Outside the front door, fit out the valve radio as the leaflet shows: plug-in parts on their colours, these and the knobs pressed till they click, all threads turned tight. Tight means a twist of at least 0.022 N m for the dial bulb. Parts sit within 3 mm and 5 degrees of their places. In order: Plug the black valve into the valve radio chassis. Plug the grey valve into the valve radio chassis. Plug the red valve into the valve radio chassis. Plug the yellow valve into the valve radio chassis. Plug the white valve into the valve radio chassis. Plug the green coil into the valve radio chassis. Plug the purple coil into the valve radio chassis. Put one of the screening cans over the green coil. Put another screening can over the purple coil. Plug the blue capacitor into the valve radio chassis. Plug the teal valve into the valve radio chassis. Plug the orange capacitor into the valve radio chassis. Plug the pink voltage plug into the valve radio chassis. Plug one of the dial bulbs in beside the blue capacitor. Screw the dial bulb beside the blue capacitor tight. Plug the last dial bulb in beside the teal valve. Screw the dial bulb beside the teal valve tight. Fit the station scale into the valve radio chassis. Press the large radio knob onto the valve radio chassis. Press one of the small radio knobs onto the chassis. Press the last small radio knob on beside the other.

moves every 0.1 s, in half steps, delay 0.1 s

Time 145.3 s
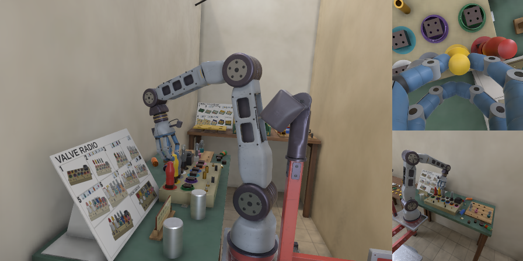C509 R478572494529595486462498407015t519486645i518518646m482502642r482493643e539486458

R497498495501468502500t500531482i500454470m500467474r500536473
R497498495500466500500t500525487i500461478m500473482r500529481
R497500495500468500500t500520491i500468485m500480489r500522488
R499500494500470500500t500519492i500470486m500482490r500520489
R500500496500480500500m500481489
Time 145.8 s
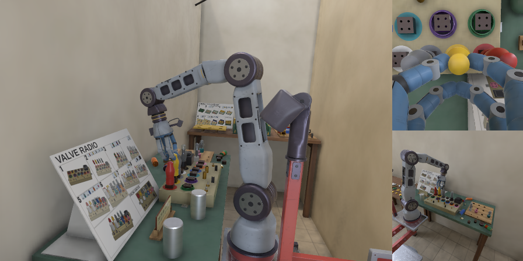C509 R478572493531595495490498401017t519485646i518518646m482503643r482493644e540486456

R500500500
R500502500
R500504500
R500506500
R500508500
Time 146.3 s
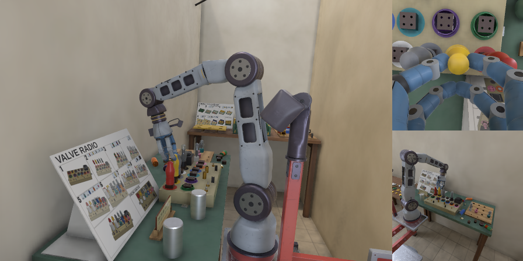C509 R478572493531595496493498400017t519485646i518518646m482503643r482493644e540486456

R500512500
R500516500t499523489i500468484m500478486r500523486
R500516500t499526486i500463480m500473482r500528482
R500516500t499529484i500457474m500469477r500533477
Rt499532481i500453469m500465472r500537472
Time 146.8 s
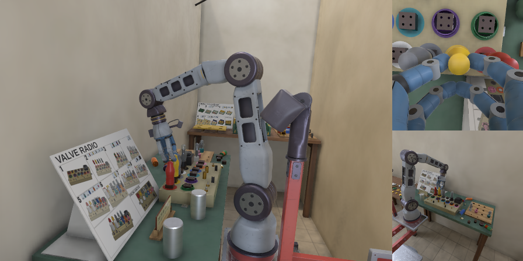C509 R478573493532595496493498400016t519486645i518518646m482503643r482493644e539486456

Rt500535478i500450464m500462467r500540467
Rt500538474i500447458m500459462r500543461
R499516503501508502500
R499518503501512502500
R498518501501496502500t499537475r500543462
R498518496501478502500
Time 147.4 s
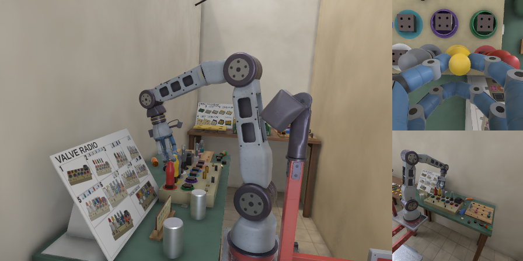C509 R478573493532595495491498400015t519487645i518518646m482502642r482493644e539486457

R499518498501486502500
R500516500501504502500
R501516502501510502500
R500514500
hold
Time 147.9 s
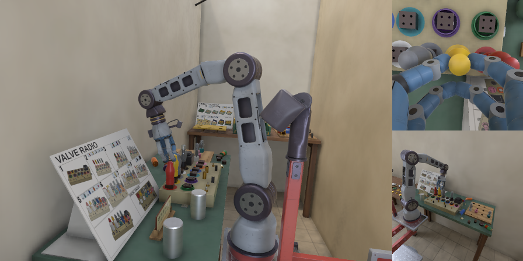C509 R478573493533594496493498400015t519486645i518518646m482502642r482493644e539486457

R500514500
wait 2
R500504500
R500496500501502502500
R503496501501514502500
R504498505501526502500t500536477i500449462m500461466r500541465
R503500505501532502500t500531482i500454470m500467474r500536473
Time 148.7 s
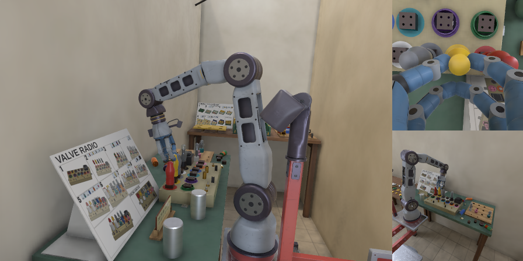C509 R478572493532595494487499401015t518486645i518518646m482502642r482493644e539486457

R503498505500532500500t500525487i500461478m500473482r500529481
R503498505500532500500t500520491i500469485m500480489r500522488
R503500507499532498500t500519492i500470487m500482490r500520489
R503500505499532498500t500520491i500470486m500481489
R503500505499532498500
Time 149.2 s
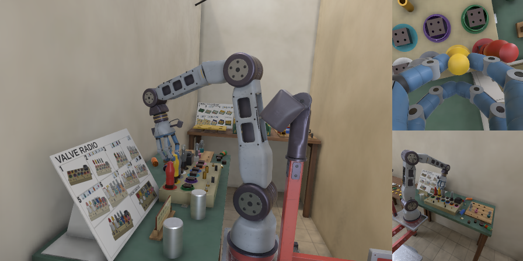C509 R479572494529595486460499409017t519485646i518518646m482503643r482493644e539487458

R504498505500532500500
R503500505500532500500
R504500505500532500500
R503500505500530500500
R504498503500520500500
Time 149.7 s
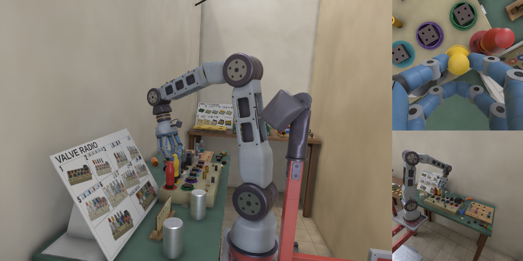C509 R479572495524595478435499424017t519485646i518518646m482503643r482493644e540486459

hold
R500502500t500522489i500468484m500479486r500523486
R500504500t500520491i500471487m500481489r500521489
R500508500
R500508500t500524488i500465482m500476485r500526484
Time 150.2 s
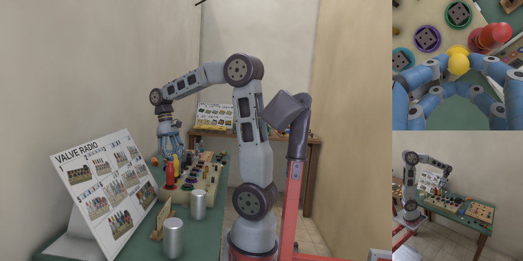C509 R479572495523595477431499428017t519485646i518518646m482503643r482493644e540486459

R500514500t500528485i500460477m500472480r500531479
R500520500t500531481i500456472m500467475r500535474
Rt499534479i500452467m500464470r500538470
R500518500t499536476i500448461m500460465r500542464
Rt499538474i500446458m500459462r500543461
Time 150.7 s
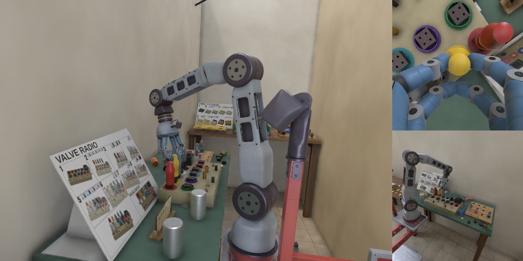C509 R479573495523594476431498428015t519486645i518518646m482502643r482493644e539487460

hold
R500516500
R500506500
R500496500
R499494498503486501500
R497496495501472502500t500536477i500448461m500461466r500542465
R497498493500466500500t500531482i500454470m500467474r500536473
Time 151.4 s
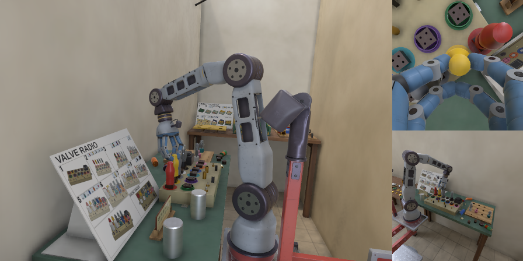C509 R479572495524594478435499424015t518486645i518518646m482502642r482493644e539487459

R497500495500466500500t500525487i500461478m500473482r500529481
R497500495500466500500t500520491i500468485m500481488r500522487
R498500496500464500500t500519491i500470486m500482489r500521488
R497500495500464500500
R496500495500466500500
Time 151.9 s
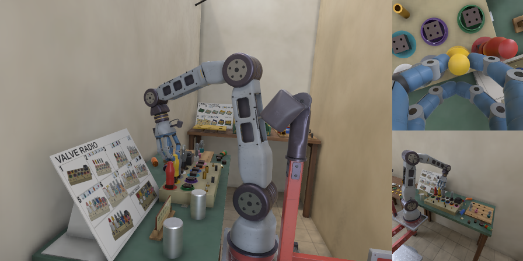C509 R479572494530594486462498408016t518485646i518518646m482503643r482493644e539487458

R497498495500466500500
R497498495500466500500
R497500495500466500500
R497502495500464500500
R497500495500464500500
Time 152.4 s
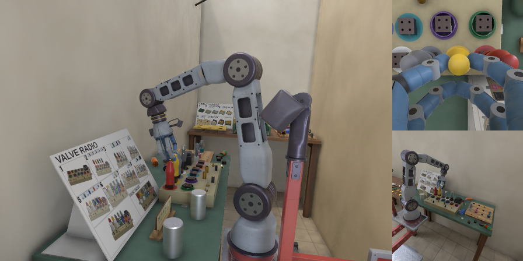C509 R478572493533594496492498400016t518485646i518518646m482503643r482493644e539486456

R497500495500468500500
R498500496500480500500
hold
R500502500
R500504500
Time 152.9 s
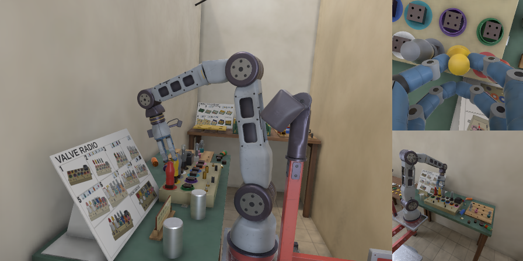C509 R478572492533594502511498401016t518485646i518518646m482503643r482493644e540486455

R500506500
R500508500
R500514500t500522490i499467484m500478487r500523486
R500518500t500526486i499462479m500474482r500528481
R500518500t500529483i499457474m500469477r500533476
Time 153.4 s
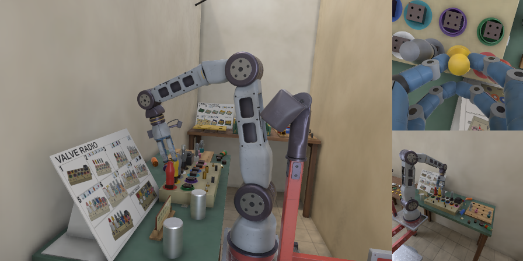C509 R478573492533594502510499401016t519486646i518518646m482503643r482493644e539486456

Rt500532481i500453469m500465473r500537472
Rt499535478i500450464m500462468r500540467
Rt499538474i500446458m500459462r500543461
hold
R500506500m500460463
R499496498
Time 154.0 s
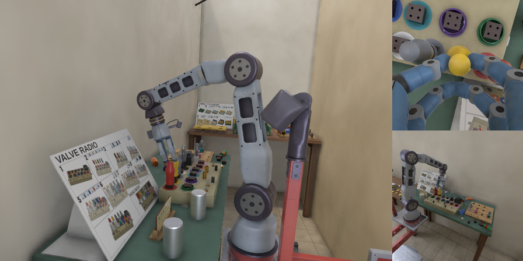C509 R478573492534594502510498401015t518486645i518518646m482502642r482493644e539486456

R499494498
R498494496t500536477i500448461m500462467r500542465
R498498496t501531482i500454470m500467475r500536473
R499502498t501525487i500460478m500474482r500530481
R500506500t500519491i500468485m500481489r500522488
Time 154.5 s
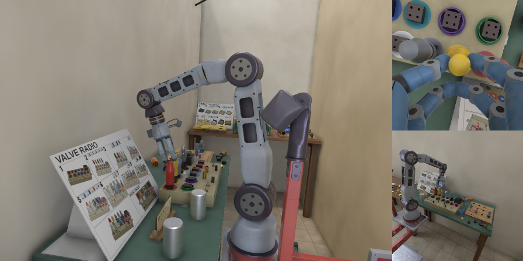C509 R477572492533594502510498401016t519486645i518518646m482502642r482493644e540486455

R500508500t499519492i500470486m500482490r500521489
R500512500r500521488
R500518500t500523488i500464481m500476484r500526483
Rt500527485i500460477m500472480r500531479
Rt500531482i500455471m500467475r500536474
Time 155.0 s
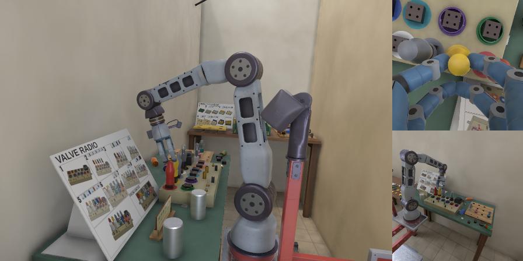C509 R478573492533594502510499401016t519486645i518518646m482502643r482493644e539486456

Rt499534479i500451466m500464470r500539469
Rt499537476i500448461m500461465r500542464
Rt499538474i500447458m500460462r500544461
R500506500m500460463
R500496500499502503500
R501494502499514503500
R503494505501528502500t500536476i500448461m500462467r500542464
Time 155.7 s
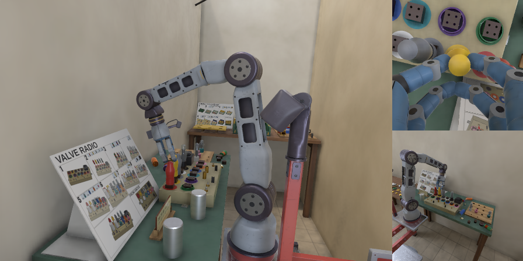C509 R477573492533594501509498400015t518486645i518518646m482501642r482493644e540486456

R503496507500536500500t501531482i500454470m500468475r500537473
R503498507500536500500t501525487i500461478m500474483r500530481
R502498508499536498500t500520491i500468485m500481489r500522487
R501498506499536498500t500519492i500470486m500483490r500521488
R503498507502536499500
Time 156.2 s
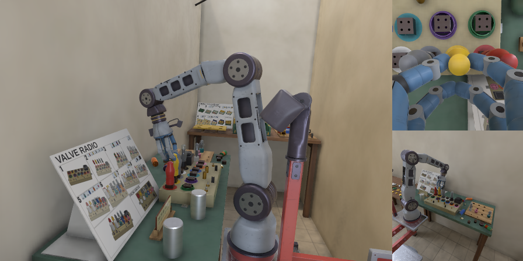C509 R478572493532594491478498402016t519485646i518518646m482502643r482492644e538487458

R503498505502534499500
R502498504500522500500
hold
R501500502500502500500
hold
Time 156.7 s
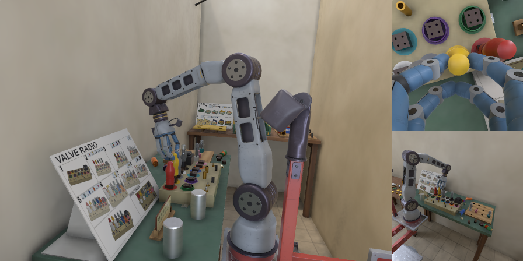C509 R478572494530594485460499408017t519485646i518518646m482502643r482492644e538487459

R500500500
R501502497503500501500
R501506497504500503500
R500510500
R498510501
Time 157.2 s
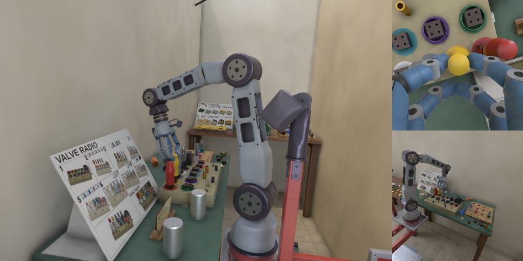C509 R479573494529595487459500409017t519485646i518518646m482502643r482492644e539486458

R498508501
R496506500t499524487i500466482m500477485r500526484
R496506497t499528484i500461477m500472480r500531479
R500506496t500532481i500456472m500468475r500535474
R505504496t500531482i500456473m500469477r500535475
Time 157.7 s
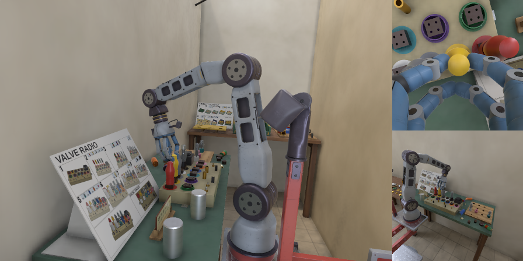C509 R478573494529595487459500409016t518486646i518518646m482502642r482493644e538487458

R505502497i500456472m500468476r500535474
R504502500t499534479i500452467m500465472r500539469
R504502505t500531482i500456472m500469476r500535474
R503502505t500530482i500456473m500469477r500535475
R501502506i500456472r500535474
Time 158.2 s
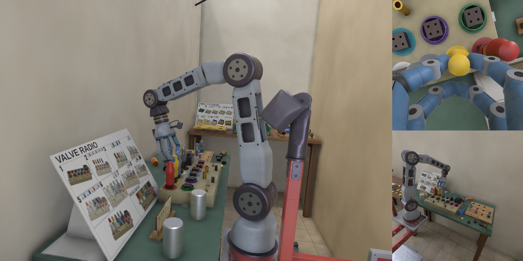C509 R479573494529595486459499409016t519486646i518518646m482502642r482493644e539486458

R496504506t500534479i500452467m500465472r500539469
R495504504t500537475i500448461m500462466r500543463
R496502500t500538473i500447459m500460464r500544461
R496502497i500447458
R499502498
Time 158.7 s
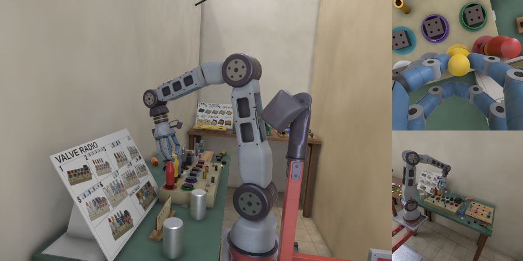C509 R478573494529595486459499409015t519486645i518518646m482501642r482493644e538487459

R504502498t499535478i500450464m500464470r500541467
R504506500t499531481i500453470m500467475r500537472
R503508501t500528485i500457475m500471480r500533477
R500512500t500531481i500453470m500467475r500538472
R500514500t500535477i500450464m500463469r500541466
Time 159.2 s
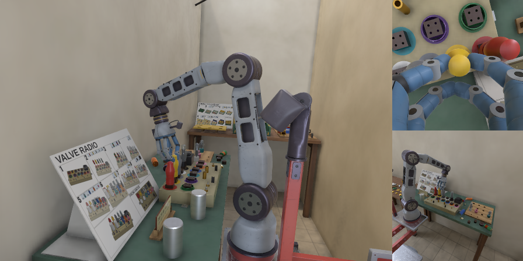C509 R478574494529595486459499409016t519486645i518518646m482501642r482492644e538487458

Rt499538473i500447458m500460463r500544460
R501510502t499538474r500544461
hold
Rm500461464
hold
R503510501
R503516501
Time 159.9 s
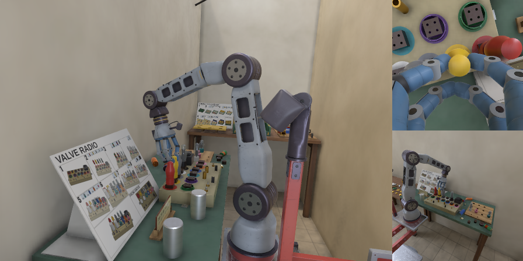C509 R478575494529595486459499409015t519487645i518518646m482501642r482492644e538487459

R503520501
R503522501502498499500
R504524500
R504522500504498498500
hold
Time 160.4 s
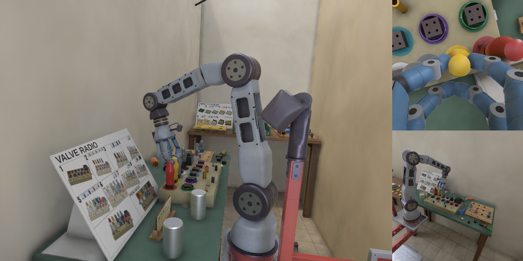C509 R479576494530594486459499409015t519487645i518518646m482501642r482492644e538487459

R503522501502500499500
hold
hold
R502510499t500529483i500455472m500468475r500537473
R500502500500500500500t500511495i500482494m500487493r500514493
R503500501t500499500i500500501m500499500r500501500
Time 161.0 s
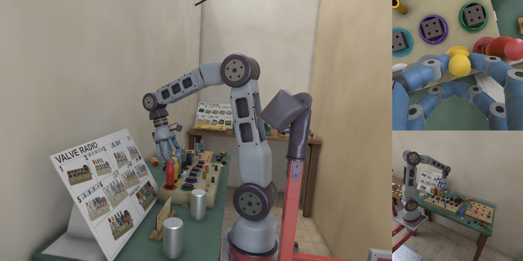C509 R479576494530594485458499409016t519486645i518518646m482501642r482492644e537487459

Ri500501500m500501500r500500499
Rr500500499
R500502500t500500499i500500499m500500499
Rt500497500i500501500m500502500r500499500
R500498500t500492501i500505500m500509502r500492501
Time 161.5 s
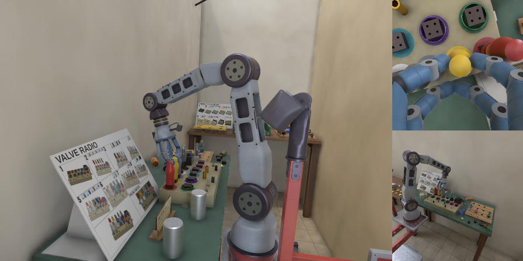C509 R479576494530594485458499409021t519484645i518521646m482504642r482489645e537487459

R500478500t500491501i500506500m500515503r500490501
R498454501t500497501i500502500m500512503r500493501
R497432504t500497501i500503500m500512502r500493501
R498426510t500498501m500509502r500494501
R494440534502500504500i500501500m500507501
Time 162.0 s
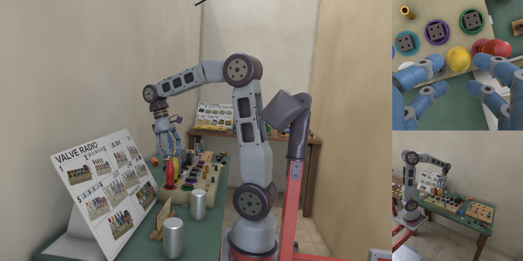C509 R479564495530594485458499409035t519476647i518527646m482520646r482478646e540486458

R489464562502500504500t500499500i500499500
R488488596503500505500i500498500m500502500
R490504620504500509500r500499500
R498512633507500510500m500501500
R509514637507500510500
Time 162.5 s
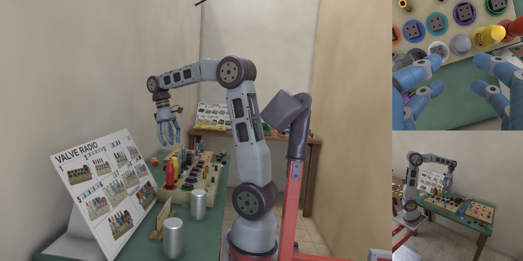C509 R476560519524596488458499409034t519475647i518525646m482525647r482475647e533489467

R517514636508500512500
R523514635508500512500
R528514635509498514500
R532514633509498514500
R537512631508500512500
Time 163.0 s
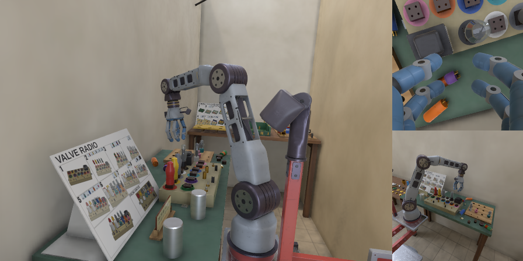C509 R482564554513599493459499409034t519475647i518525646m482525647r482475647e530494484

R541512631508500512500
R550514629508500512500
R556514624508500512500
R559518616507500510500
R558524601506500508500
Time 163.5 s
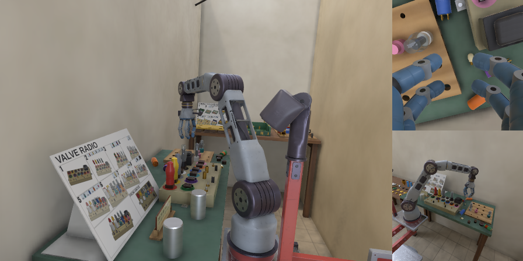C509 R494567586503600498459499409034t519475647i518525646m482525647r482475647e531503502

R544534570
R526538541504500503500
R510528517
hold
hold
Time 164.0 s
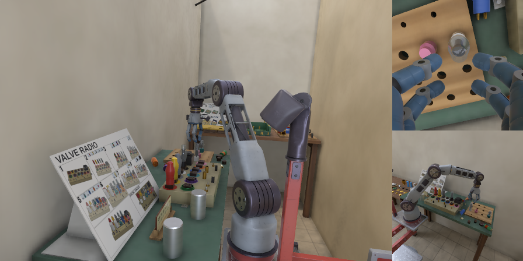C509 R500574597501600500459500409034t519475647i518525646m482525647r482475647e533507509

hold
R498514496501498502500
R497528495
R497536495
R497532499t500502500i500499500m500498500r500502500
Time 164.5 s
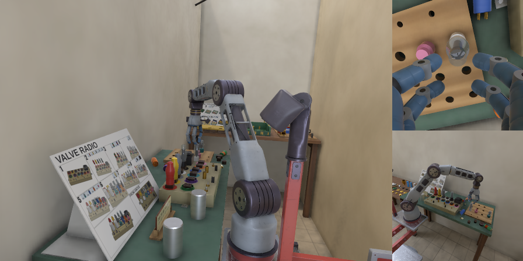C509 R500578596500600500460500408034t519475647i518525646m482525647r482475647e533506508

R500522500t500505500i500496500m500495500r500505500
R500510500
Rt500505500i500496500m500495500r500505500
Rt500505500i500496500m500495500r500505500
Rt500505500i500496500m500495500r500505500
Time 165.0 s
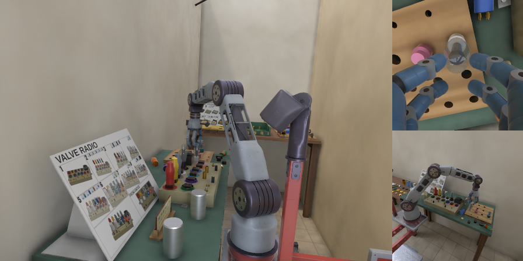C509 R500581596500600500460500408023t519482647i518521646m482519647r482481647e533506509

Rt500505500i500496500m500495500r500505500
Rt499500500i500501500m500495500r500505500
Rm500495500r500505500
Rt500502499i500498499m500499499r500501499
Rt500518492i500475490m500479489r500521489
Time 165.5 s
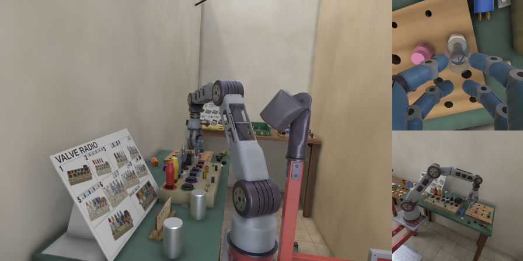C509 R500581596500600500460500408022t518483647i518521647m482512646r482488647e533506509

Rt500533482i500456474m500461473r500539473
Rt500540472i500447458m500455460r500546460
Rt500539473i500448459m500459464r500541464
Ri500447459
R500496500
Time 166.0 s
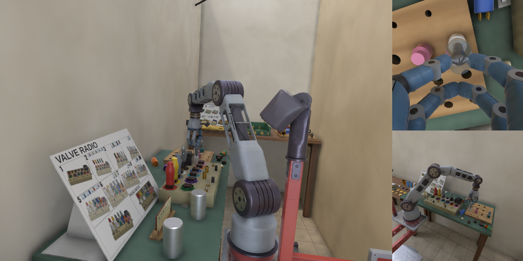C509 R500581596500600500460500408016t518487645i518519646m482505642r482496642e533506509

R500478500t500537474
R500452500
R498418496
R494396487
R486392469
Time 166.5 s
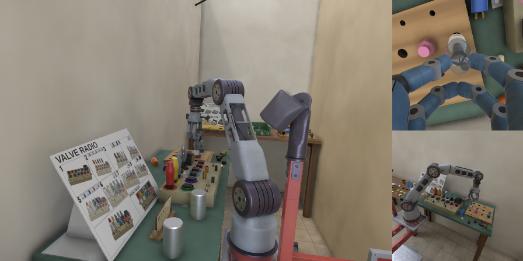C509 R499566595500600500460500409016t518487645i518519646m482505642r482496642e534505507

R475406452
R464430428
R459450409500500500500
R457460390
R460460382
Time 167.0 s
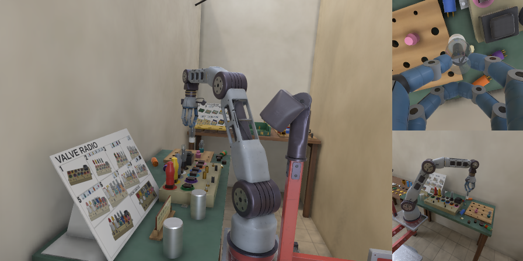C509 R491549575500600501460501409016t518487645i518519646m482505642r482496642e534496492

R465458377
R469458378
R473458376
R475460377
R484460386
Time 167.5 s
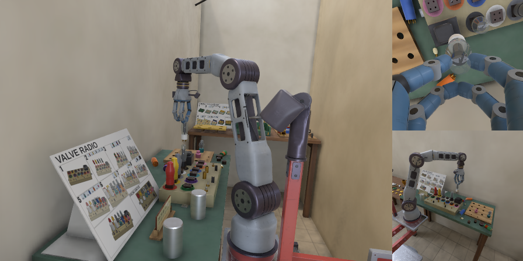C509 R483539544500600501460501409016t518487645i518519646m482505642r482496642e540488469

R491468400
R497492422
R498522439
R500562458
R499594470
